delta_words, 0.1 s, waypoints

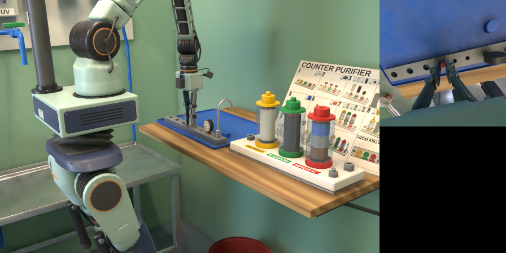R -11 431 1494, 0 100 -1, 55 0 -83, 14. Base. Camera 479, -1 29 96, 100 3 0

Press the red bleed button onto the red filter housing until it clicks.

R up 10 cw 1 close 14 B500500500
